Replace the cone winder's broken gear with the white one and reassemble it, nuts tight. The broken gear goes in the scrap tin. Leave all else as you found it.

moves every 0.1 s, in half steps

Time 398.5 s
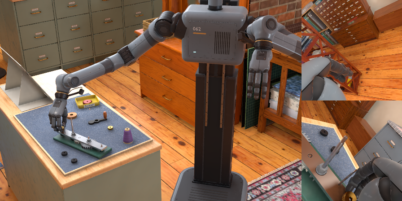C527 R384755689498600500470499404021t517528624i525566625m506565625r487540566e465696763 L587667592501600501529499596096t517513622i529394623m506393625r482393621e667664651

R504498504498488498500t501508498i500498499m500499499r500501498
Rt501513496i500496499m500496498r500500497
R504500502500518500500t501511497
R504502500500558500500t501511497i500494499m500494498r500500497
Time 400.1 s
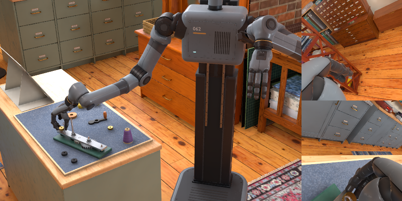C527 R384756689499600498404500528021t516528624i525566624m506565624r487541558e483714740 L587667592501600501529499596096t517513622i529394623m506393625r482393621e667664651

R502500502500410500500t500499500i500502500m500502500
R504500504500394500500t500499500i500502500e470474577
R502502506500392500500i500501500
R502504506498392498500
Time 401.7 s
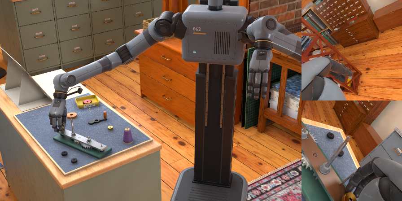C527 R384755689499600499475499403026t517525624i525568624m506568624r487540565e464694763 L587667592501600501529499596096t517513622i529394623m506393625r482393621e667664651

R504500504
Rr500500501
hold
Rt500505500i500496500m500496500
hold
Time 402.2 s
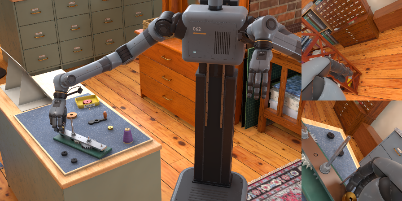C527 R384755689499600499475499403026t517525624i525569624m506568624r487540566e464694763 L587667592501600501529499596096t517513622i529394623m506393625r482393621e667664651

Ri500496500m500496500
Ri500501500m500500499
Rt501506498i500498499m500498498r500500498
Rt501511497i500496499m500495498r500500497
R504502502500518500500t501511497i500495499e508518479
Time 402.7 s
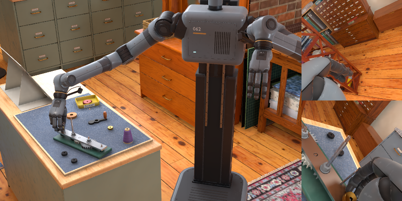C527 R384755689499600499474499404019t517530623i525566624m506565624r487541564e464694763 L587667592501600501529499596096t517513622i529394623m506393625r482393621e667664651

R504502502500560500500t501511497i500494499m500494499r500500497e535544487
R504502502500592500500r500500497
R502500500498604500500m500494498e555562461
R502500500498608500500r500500497
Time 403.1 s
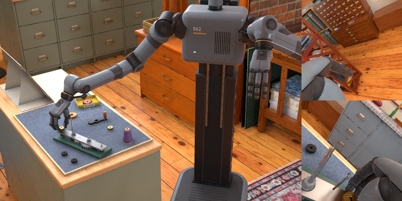C527 R384755689500600498419499441019t516530623i525566625m506565624r487541561e475705763 L587667592501600501529499596096t517513622i529394623m506393625r482393621e667664651

R502500500500608502500
R500500500502608502500
R500500500502610500500r500501497
R502500502502592502500
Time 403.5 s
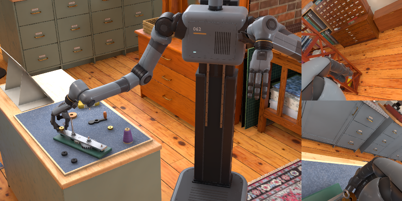C527 R384756689500600498400500509019t517530623i525565624m506565624r487541559e484714744 L587667592501600501529499596096t517513622i529394623m506393625r482393621e667664651

R502500502502550502500
R502500502502516500500t501507498i500497499m500497499
Rt500501500i500499500m500499500r500500501
R502500504500482500500t500499500i500501500m500501500
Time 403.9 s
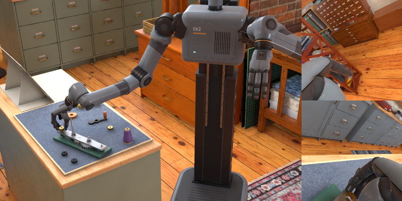C527 R384756689499600499405500530020t516529623i525566625m506565624r487541557e484714738 L587667592501600501529499596096t517513622i529394623m506393625r482393621e667664651

R502500504500440500500t500499500i500502500m500502500
R502500504500406500500t500498500i500502500m500503500e482486572
R502500506498394500500i500502500
R502500506498392500500m500501500
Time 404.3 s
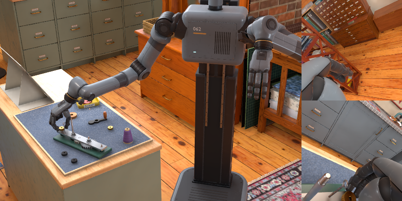C527 R384756690499600499407499462025t517527623i525569625m506568624r487542558e482712754 L587667592501600501529499596096t517513622i529394623m506393625r482393621e667664651

R502502504498390500500
R502502502498392500500t500503500i500495500m500496500r500499509
R502500504498394498500i500498500m500499500r500499508
R502496504498410498500t501508498i500496499m500497499r500499505
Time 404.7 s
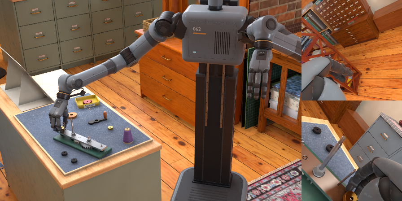C527 R384756689499600500462500408022t517529623i525568625m506567625r487540565e469699765 L587667592501600501529499596096t517513622i529394623m506393625r482393621e667664651

R502496502496448498500t501511497i500495498m500496498r500500498
Rt501511497m500495498
R504496502498498500500t500511497i500495499r500500497
R504498500500512500500t500509498r500500497
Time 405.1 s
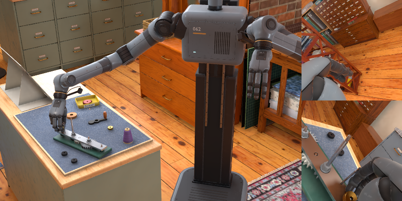C527 R384756689499600499474499403019t517531623i525567624m506566624r487540562e464695763 L587667592501600501529499596096t517513622i529394623m506393625r482393621e667664651

R502500500500548500500m500496499e520524494
R504498500500582500500r500500497
R504498500500598500500t501511497m500496499r500501497
R502498500498602502500e552562444
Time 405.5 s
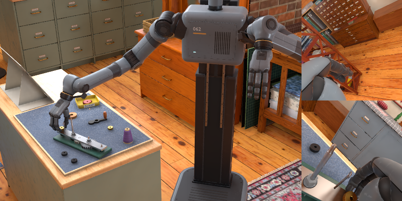C527 R384756689500600499423500436019t516531623i525566624m506566624r487541558e473703765 L587667592501600501529499596096t517513622i529394623m506393625r482393621e667664651

R502498500500604502500m500495498
R500498500500606502500t502511497i500494499m500494498r500501499
R500498500502608502500
R500498502502604500500
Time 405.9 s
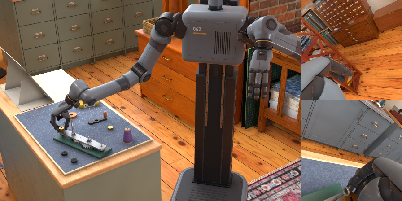C527 R384756689500600498401500511019t517530623i525566625m506565624r487542557e483714748 L587667592501600501529499596096t517513622i529394623m506393625r482393621e667664651

R500498502502568500500
R502498502502526502500t501510498i500496499m500496499r500501499
Rt500504499i500499499m500499499r500501500
R502498504502494500500t501500500i500501500m500501500r500499500
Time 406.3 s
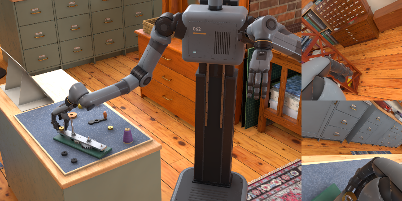C527 R384756689499600498405499531020t517529624i525566624m506565624r486543557e483714739 L587667592501600501529499596096t517513622i529394623m506393625r482393621e668664651

R502500504500458500500t500499500i500501500m500501500r500499501e486492523
R502500504500416500500t500499500i500502500m500502500
R502500506500396498500t500498500i500503500m500502500
R502502506500392498500m500502500
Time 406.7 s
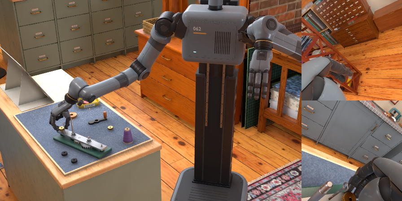C527 R384755689499600500405499470025t517527624i525569625m506568624r487542557e482712753 L587667592501600501529499596096t517513622i529394623m506393625r482393621e667664651

R502502504498392500500i500501500m500501500
R502502504498392500500t500503500i500498500m500498500r500498509
R502502506498394498500i500495500m500496500
R502500506498400498500
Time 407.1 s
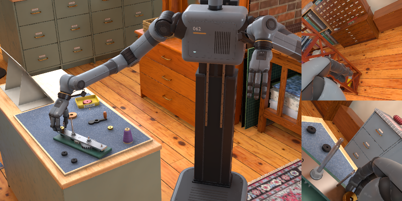C527 R384756689499600500455499411022t517528624i525567625m506567624r487540565e469699765 L587667592501600501529499596096t517513622i529394623m506393625r482393621e667664651

R500498504498432498500t500503499i500499500m500499500
R502498502498472498500t500508498i500498499m500498499r500501499
Rt501513496i500496498m500497498r500500497
R504498502498500500500m500496498
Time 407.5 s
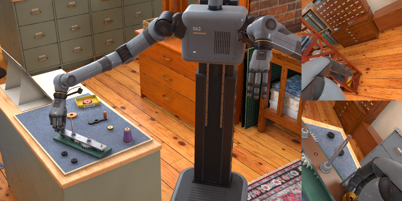C527 R384756689499600499475499403019t517530623i525566624m506566624r487540564e464694763 L587667592501600501529499596096t517513622i529394623m506393625r482393621e667664651

R504498500498530500500t501513497i500495499m500495499r500500497e519530480
R504498500500572500500t501512497i500494499m500495498r500500497e545554484
R504498498500598500500
R504498498500606500500t501511497r500500497
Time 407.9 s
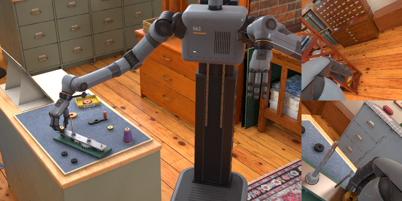C527 R384756689500600499428499430019t517531623i525566624m506566624r487540561e473703764 L587667592501600501529499596096t517513622i529394623m506393625r482393621e667664651

R502498498500608502500
R500498498500608502500
R500498500500610502500r500501498
R500498500502610502500
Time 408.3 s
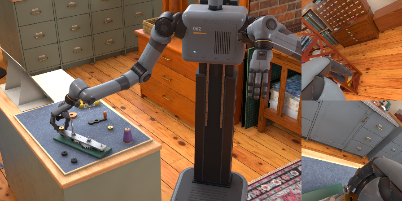C527 R384756689500600498400500505019t516530623i525566624m506565624r487541559e483713748 L587667592501600501529499596096t517513622i529394623m506393625r482393621e668664651

R502498500502580502500
R502496500502538502500i500495499r500501499
Rt501505499i500498500m500498500
R502498504500500502500t501500500i500501500m500499500r500500501
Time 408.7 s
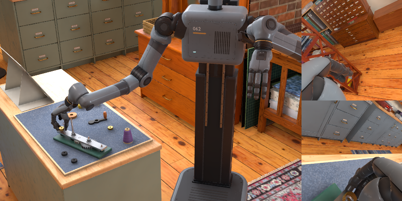C527 R384756689500600499405500531019t516530623i525566625m506566624r487542557e484714738 L587667592501600501529499596096t517513622i529394623m506393625r482393621e668664651

R502498504500470500500t500499500m500501500r500499501
R502500502500426500500t500499500i500502500m500502500
R502500504500400500500t500498500i500502500m500503500
R504502506498394500500
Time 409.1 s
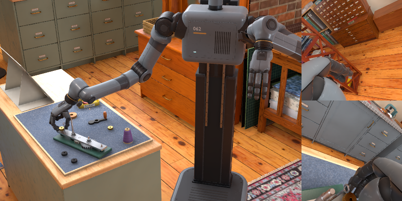C527 R384756689499600500403499476024t516527624i525568625m506568624r487541558e483713749 L587667592501600501529499596096t517513622i529394623m506393625r482393621e668664651

R502502506498392500500i500500499m500500499
R502502504498390500500t500498500i500499500m500499500r500500502
R502502504498394498500i500500501r500499505
R502500506498396498500i500501501m500500501r500499506
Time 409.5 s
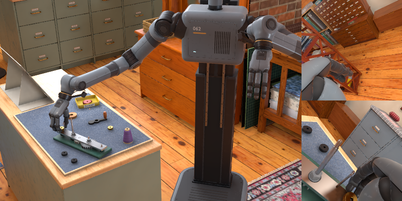C527 R384756689499600500451499413026t516526624i525568625m506568624r487540562e472701764 L587667592501600501529499596096t517513622i529394623m506393625r482393621e667664651

R500498504498420498500r500500505
R500496502498462498500m500501500r500500503
R504498502498490498500r500500502
hold
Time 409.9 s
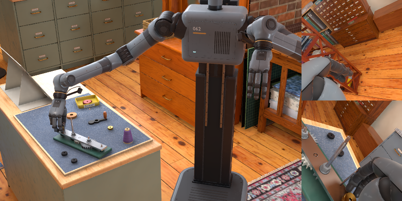C527 R384755689499600499476498403027t516525624i525569625m506569624r487540566e464695762 L587667592501600501529499596096t517513622i529394623m506393625r482393621e668664651

Rr500500501
Rt500504500i500495500m500496501
hold
Rt501501500i500498500m500500499
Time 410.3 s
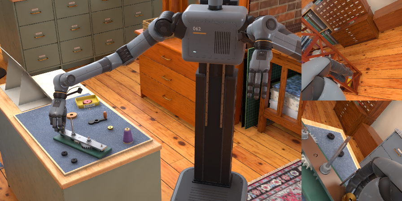C527 R384755689499600498476498403022t516527624i525565625m506566625r487540566e464695762 L587667592501600501529499596096t517513622i529394623m506393625r482393621e668664651

Rt501505499i500497499m500499499
R502502504500522500500t500503499i500498499m500498499
R502504504502562500500t500505499i500496499e528530502
R504502504500590500500t501509498i500494499m500496499r500501498
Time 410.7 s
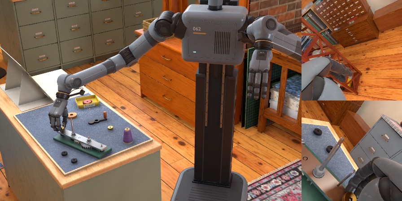C527 R384755689500600499448499415020t516528623i525565625m506565624r487540566e468698764 L587667592501600501529499596096t517513622i529394623m506393625r482393621e667664651

R504502502498600502500t502513497i499491498m500494498r500500497
R502502502500604502500
R502502502500606500500t502511497r500500497
R502502502502608500500r500500497
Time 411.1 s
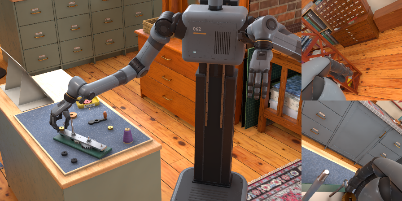C527 R384756689500600497403499477019t517530623i525565625m506565624r487540563e480710757 L587667592501600501529499596096t517513622i529394623m506393625r482393621e667664651

R502502502502608500500t501510498i499492498
R502502502502594502500t501509498m500496499r500500497
R502500502502554502500i499494498m500497499
R502500504502518500500t501506498i500496499m500498499
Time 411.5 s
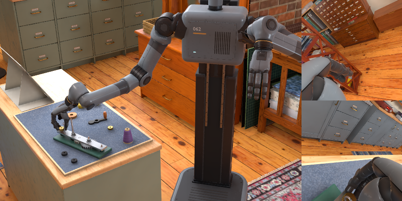C527 R384756689499600498405500531019t516529624i525564625m506565624r487540559e483714740 L587667591501600501529499596096t517513622i529394623m506393625r482393621e667664651

Rt501502500i500499500m500499500r500500501
R504502504502486500500t501500500i500501500m500501500r500500502
R504502504502446500500t500499500i500502500m500502500
R502502506500408500500t500498500i500502500m500502500
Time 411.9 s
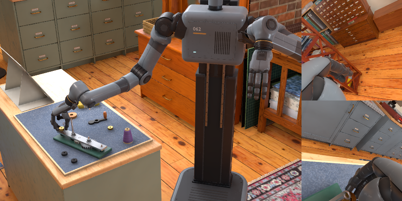C527 R384756689499600499400499505023t517527624i525567625m506566624r487540561e483714744 L587667591501600501529499596096t517513622i529394623m506393625r482393621e667664651

R502500506498394500500t500497500i500502500m500503500
R502500506498392500500t500497500i500502500
R502500504498392500500t500498500m500501500
R502500502498392500500t500504500i500495499m500496500r500500506
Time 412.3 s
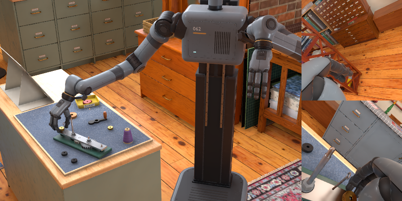C527 R384756690499600500429499430028t517525624i526569625m506568625r487540561e476706762 L587667592501600501529499596096t517513622i529394623m506393625r482393621e667664651

R502500504500396498500t500505499i500495499m500498500r500500505
R500498504498408498500t501510498i499494499m500497499r500500502
R502496502496444498500t501512497i499492498m500496498r500500497
Rt501511497m500495498r500500497
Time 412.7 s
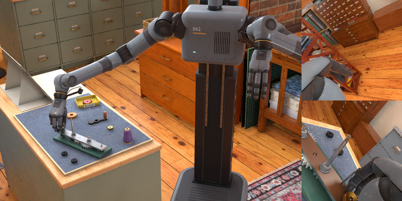C527 R384756689499600499473499404020t517529623i525566625m506566624r487540565e464695764 L587667592501600501529499596096t517513622i529394623m506393625r482393621e667664651

R502496502498496500500t500510498r500500497
R502496502500504500500t500508498i500495499m500497499r500500497e498508474
R504498500500542500500e526536480
R504500500500582500500r500500497
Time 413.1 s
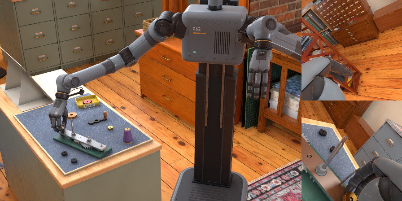C527 R384756689500600499454499411020t516529623i525566625m506566624r487540560e468698763 L587667592501600501529499596096t517513622i529394623m506393625r482393621e668664651

R504498500500602500500r500501497e556560471
R502498500500606502500t501510498i500494499m500496499
R502498500500608502500t502511497i499493498m500495498r500501498
R502498500500608502500m500494498r500501499
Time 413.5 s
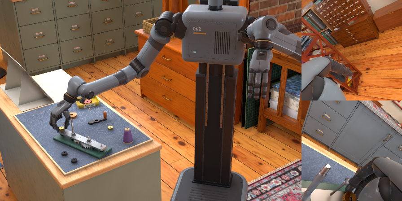C527 R384756689500600498408499461019t516530623i525566625m506566624r487541558e481711756 L587667592501600501529499596096t517513622i529394623m506393625r482393621e668664651

R500500500500608502500r500501499
R500498502502604502500t502512497m500496499r500501499
R502498502502568502500
R502498502502526500500t502510497i500495498m500498499
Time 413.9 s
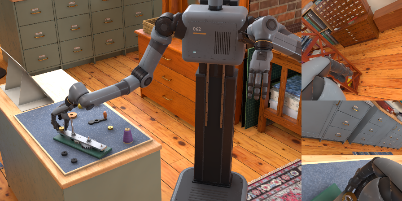C527 R384756689499600498405500531019t516530623i525565625m506565624r486543556e484715738 L587667591501600501529499596096t517513622i529394623m506393625r482393621e668664651

Rt501504499i500498499m500499499
R502498504500494500500t500499500i500501500m500500499
R502498504500458502500t500499500m500501500
R502500502500416500500t500498500i500502500m500502500r500500501
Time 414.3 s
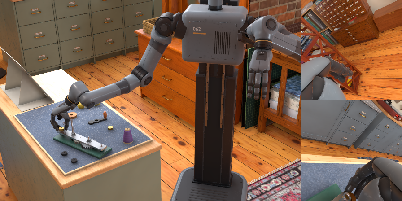C527 R384756689499600499402499519022t516527624i525566625m506566623r486543556e484715741 L587667592501600501529499596096t517513622i529394623m506393625r482393621e667664651

R504502504500396500500t500498500i500502500m500503500e474480576
R504502506498392500500m500502500
R502502506498392500500r500499501
R502502504498392498500t501503500i500498500m500500501r500498510
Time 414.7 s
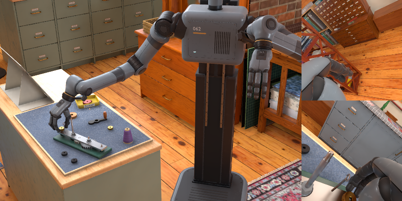C527 R384756689499600500425499434026t516526624i525568625m506568624r487542558e478708760 L587667592501600501529499596096t517513622i529394623m506393625r482393621e667664651

R502502504498394498500t501504500i500496500m500497501
R502498504498400498500e426442474
R502496504498432500500t500501500i500499500m500501500r500500502
Rt500505499i500497499m500499499r500500499
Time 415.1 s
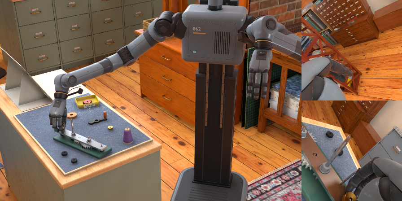C527 R384755689498600499475499403022t517528624i525566625m506567625r487541567e466696762 L587667592501600501529499596096t517513622i529394623m506393625r482393621e668664651

Rt500511497i500496498m500497498r500500497
R502500502498502498500t500509498i500496499m500497499
R502500502500532498500t500506498i500497499m500498499r500500497
R504500500500572500500t500507498m500498499r500500497
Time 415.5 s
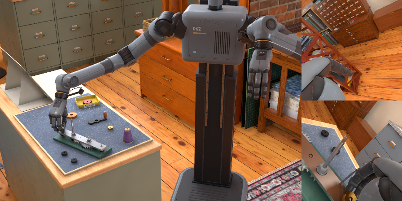C527 R384756689500600500458499409020t517530623i525566624m506566624r487541563e467697763 L587667592501600501529499596096t517513622i529394623m506393625r482393621e668664651

R504500500500594500500i500496499r500500497
R504500500498600500500t502509498m500497499r500500497e551560456
R502500498500604502500t502510497i500494499m500496499r500500497
R502500498500606502500
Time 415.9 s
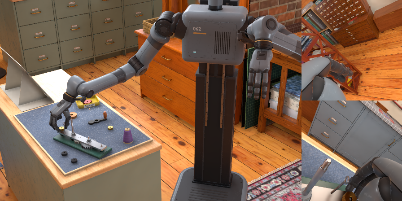C527 R384756689500600498407499463019t517530623i525566624m506566624r487541560e479709759 L587667592501600501529499596096t517513622i529394623m506393625r482393621e667664651

R500500500500608502500t502511497i499493499m500495499r500501497
R500500500502608500500
R502498502502584500500t502512497
R502498502502540502500r500501499
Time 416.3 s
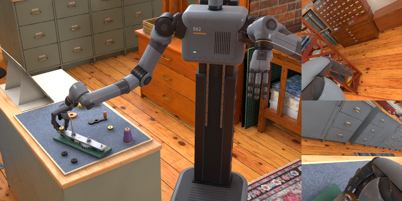C527 R384756689499600498405500530019t516530623i525565625m506565624r487542557e484714740 L587667591501600501529499596096t517513622i529394623m506393625r482393621e668664651

Rt501506499i500497499m500498499
Rt501500500i500501500m500499500r500500501
R502500504502476498500t500499500m500501500r500499501
R502500502502432498500t500499500i500502500m500502500e486492547
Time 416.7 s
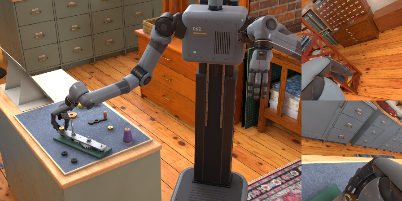C527 R384756689499600499401500517022t517528624i525567625m506566624r487542558e483714740 L587667592501600501529499596096t517513622i529394623m506393625r482393621e667664651

R504502504500402500500t500498500i500502500m500503500
R504502506498392500500
R502502506498392498500
R502502504498392498500t500499500i500501500r500499504
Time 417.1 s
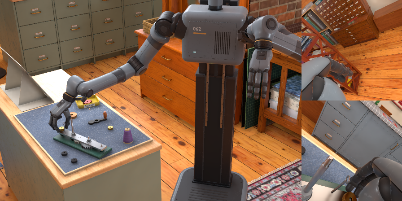C527 R384756689499600500419499441026t517526624i525568625m506568624r487541558e478709759 L587667592501600501529499596096t517513622i529394623m506393625r482393621e667664651

R502502504498394498500t500499500r500499505
R500500506498398498500r500499506
R500498506498416500500t500499500r500500505
R502496502496454500500
